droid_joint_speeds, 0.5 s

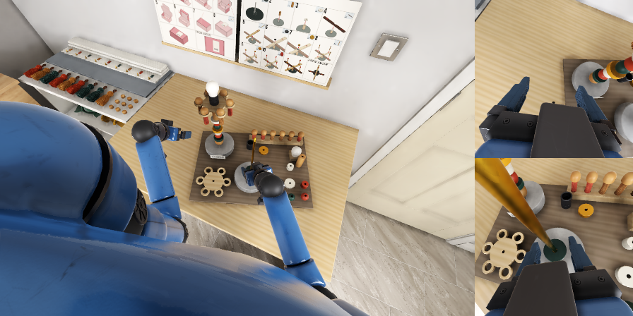R joints -42 5 97 0 -57 0, 485 151 98, 52 48 -71, 67 -74 0, 58. L joints 44 3 115 20 -83 -29, 476 488 167, 63 13 -77, 19 -98 0, 94. Torso joints 698. Base. Camera 93 30 830, 48 23 -85, 43 -90 0

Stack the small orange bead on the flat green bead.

[0.04, -0.13, 0.26, 0.01, -0.13, -0.01, 0.58, 0.00, 0.00, 0.00, 0.00, 0.00, 0.00, 0.00, 0.000, 0.000, 0.000, 0.000]
